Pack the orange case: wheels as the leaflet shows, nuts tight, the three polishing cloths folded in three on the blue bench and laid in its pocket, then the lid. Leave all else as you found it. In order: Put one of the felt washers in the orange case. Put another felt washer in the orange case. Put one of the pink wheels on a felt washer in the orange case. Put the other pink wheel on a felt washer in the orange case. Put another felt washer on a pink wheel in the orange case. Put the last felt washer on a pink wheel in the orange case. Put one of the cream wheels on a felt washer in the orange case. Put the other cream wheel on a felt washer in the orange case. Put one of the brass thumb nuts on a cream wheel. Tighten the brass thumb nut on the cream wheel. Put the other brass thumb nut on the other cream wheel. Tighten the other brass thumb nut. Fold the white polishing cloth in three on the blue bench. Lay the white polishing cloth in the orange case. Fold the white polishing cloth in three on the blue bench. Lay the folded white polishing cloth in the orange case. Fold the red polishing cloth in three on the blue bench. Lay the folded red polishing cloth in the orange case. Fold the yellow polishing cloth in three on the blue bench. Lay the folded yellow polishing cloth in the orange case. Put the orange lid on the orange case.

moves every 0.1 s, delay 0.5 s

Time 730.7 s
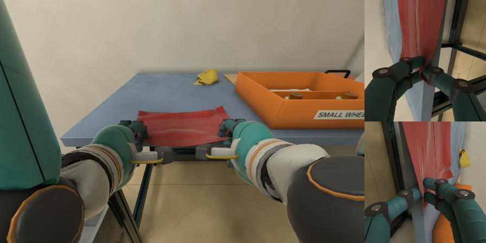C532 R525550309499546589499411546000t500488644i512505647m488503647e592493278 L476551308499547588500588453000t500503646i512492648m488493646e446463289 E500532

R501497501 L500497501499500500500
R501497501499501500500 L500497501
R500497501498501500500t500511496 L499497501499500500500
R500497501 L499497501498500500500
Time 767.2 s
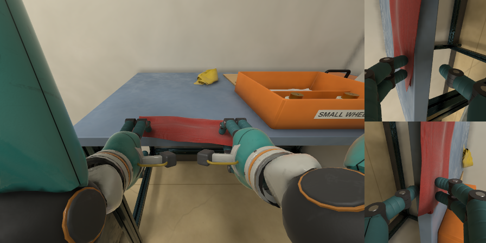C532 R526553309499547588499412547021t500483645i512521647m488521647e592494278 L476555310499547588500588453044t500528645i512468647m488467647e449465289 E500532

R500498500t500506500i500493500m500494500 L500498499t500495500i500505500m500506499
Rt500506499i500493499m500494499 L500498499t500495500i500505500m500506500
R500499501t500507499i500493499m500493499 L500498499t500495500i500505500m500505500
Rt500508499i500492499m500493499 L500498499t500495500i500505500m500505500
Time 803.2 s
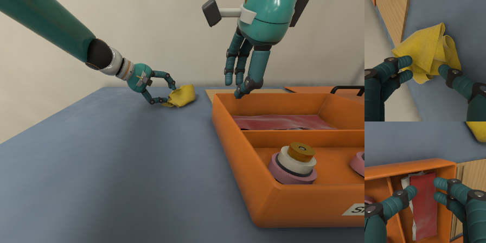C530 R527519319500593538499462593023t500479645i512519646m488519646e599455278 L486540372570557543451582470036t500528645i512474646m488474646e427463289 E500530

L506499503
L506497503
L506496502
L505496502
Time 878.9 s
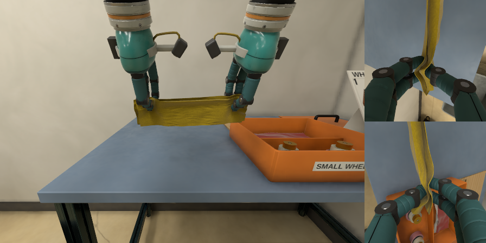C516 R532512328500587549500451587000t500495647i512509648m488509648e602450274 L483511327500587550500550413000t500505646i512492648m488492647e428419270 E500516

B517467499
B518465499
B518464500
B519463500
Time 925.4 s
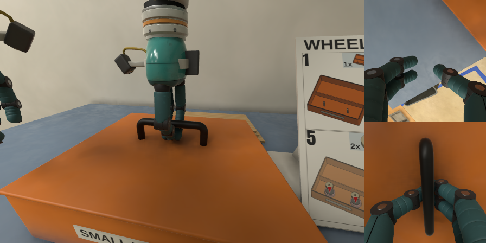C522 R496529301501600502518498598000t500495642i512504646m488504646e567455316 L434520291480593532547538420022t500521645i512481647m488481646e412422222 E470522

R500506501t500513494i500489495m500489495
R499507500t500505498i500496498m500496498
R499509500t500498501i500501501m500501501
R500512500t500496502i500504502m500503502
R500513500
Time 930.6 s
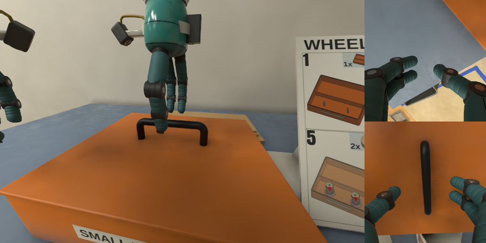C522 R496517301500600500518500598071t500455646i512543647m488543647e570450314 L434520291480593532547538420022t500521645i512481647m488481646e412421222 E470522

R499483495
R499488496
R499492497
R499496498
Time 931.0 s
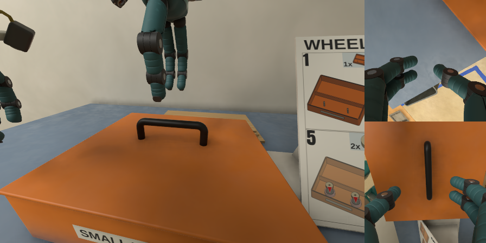C522 R496505300500600500518500598071t500455646i512543647m488543647e570444313 L434520291480593532547538420022t500521645i512481647m488481646e413421222 E470522

hold
hold
hold
hold
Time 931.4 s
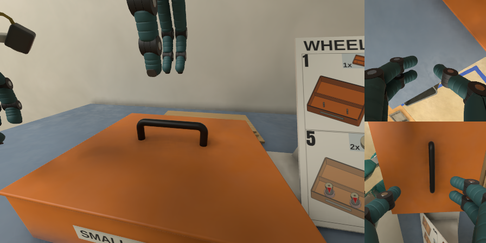C522 R495499298500600500518500598071t500455646i512543647m488543647e569441312 L434521291480593532547538420022t500521645i512481647m488481646e413422222 E470522

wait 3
L500498500t500509500i500491500m500491500
L499495499t500517500i500482500m500482500
L498492499t500522500i500477500m500477500
L498489499
L498487499
L498485498
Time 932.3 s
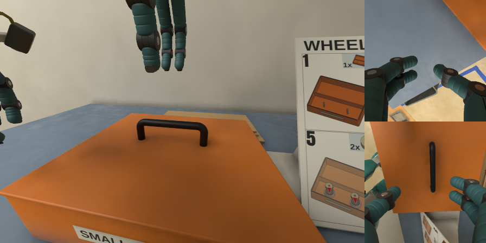C522 R495499298500600500518500598071t500455646i512543647m488543647e569441312 L434520291480593532547538420023t500521645i512481647m488481646e413422222 E470522

L497485498
L497486498
L497486499
L498486499
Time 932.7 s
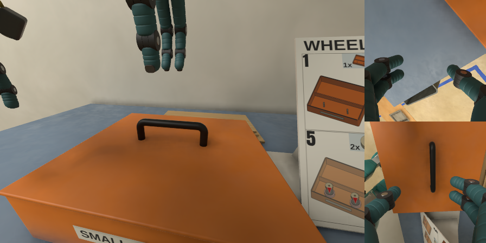C522 R495499298500600500518500598071t500455646i512543647m488543647e569441312 L434516291480593532547538421067t500543645i512458647m488458646e412420219 E470522

L498486499
L498488498
L498491499
L498494499
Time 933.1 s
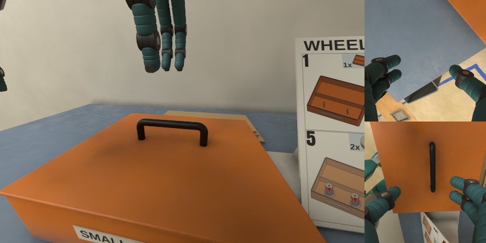C522 R495499298500600500518500598071t500455646i512543647m488543647e569441312 L433510290480593532547538420069t500544645i512457647m488457646e411418216 E470522

L499497500
hold
hold
hold
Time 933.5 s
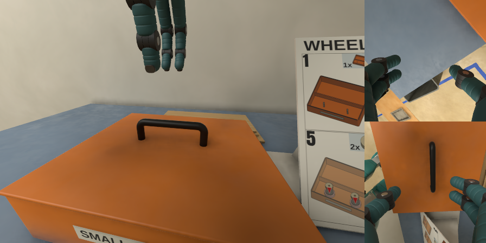C522 R495499298500600500518500598071t500455646i512543647m488543647e569441312 L432504289480593532547538420069t500544645i512457647m488457646e410416213 E470522

B499501500
B497505500
R500500500 B493511500
B489517500
B486522500
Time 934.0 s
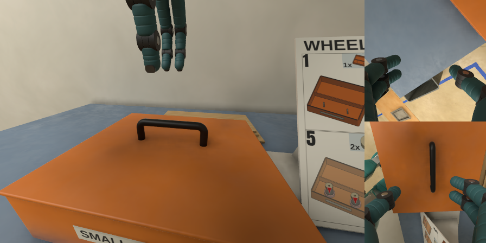C522 R495499298500600500518500598071t500455646i512543647m488543647e569441312 L431503289480593532547538420069t500544645i512457647m488457646e410416212 E470522

B484526500
B482530500
B480532500
B478534500
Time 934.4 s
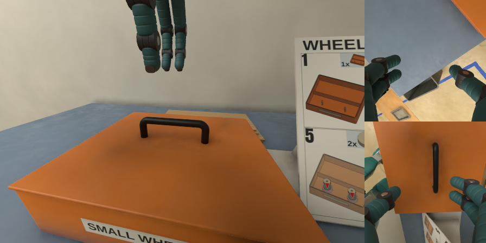C522 R495502297500600499519501598071t500455646i512543647m488543647e569443309 L431505289480593532547538420069t500544645i512457647m488457646e409418211 E470522

B478535500
B478535499
B479534499
B480532500
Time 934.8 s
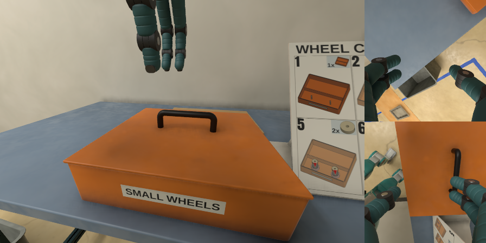C522 R490499297500600499519501598071t500455646i512543647m488543647e564441310 L426503289480593532547538420069t500544645i512457647m488457646e404416212 E470522

B481530500
B484526500
B487521500
B490516500
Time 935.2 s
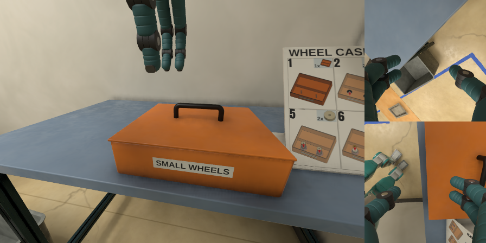C522 R490497297500600500519500598071t500455646i512543647m488543647e565439312 L426501289480593532547538420069t500544645i512457647m488457646e406414213 E470522

B493511500
B496506500
R501500501
hold
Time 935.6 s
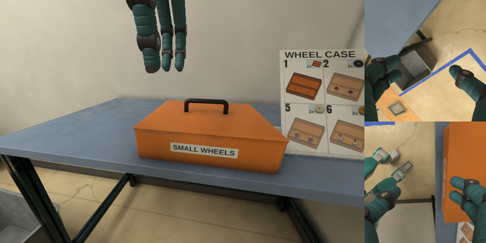C523 R493498300500600500518500598071t500455646i512543647m488543647e567440315 L429502291480593532547538420069t500544645i512457647m488457646e408415216 E470522

hold
hold
hold
hold
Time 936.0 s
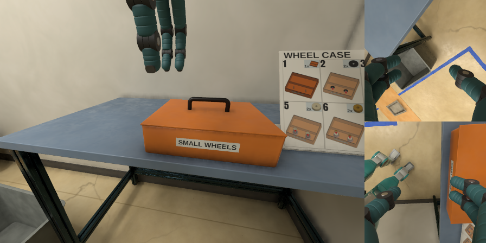C522 R497502300500600500518500598071t500455646i512543647m488543647e570444314 L433506292480593532548538421069t500544645i512457647m488457646e412419215 E470522

hold
hold
hold
hold
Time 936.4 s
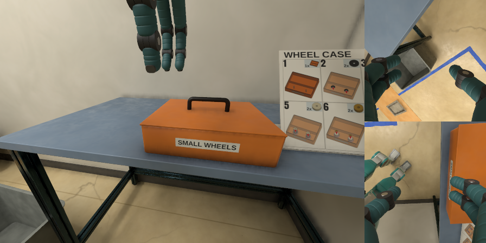C522 R495495303500600499518500598071t500455646i512543647m488543647e568437317 L431499295480593532547538420069t500544645i512457647m488457646e409412217 E470522

hold
hold
hold
hold
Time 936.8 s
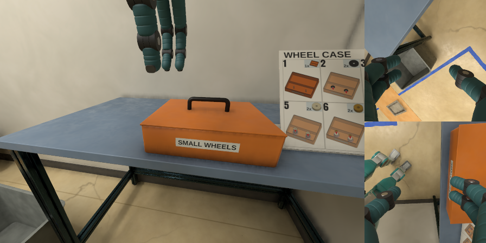C522 R495495303500600500518500598071t500455646i512543647m488543647e568437317 L431499295480593532547538420069t500544645i512457647m488457646e409412218 E470522

hold
hold
hold
hold
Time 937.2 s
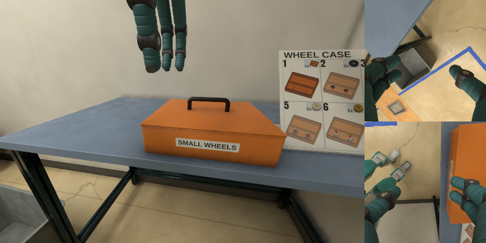C522 R495495303500600500518500598071t500455646i512543647m488543647e569437317 L431499295480593532547538420069t500544645i512457647m488457646e409412218 E470522

done
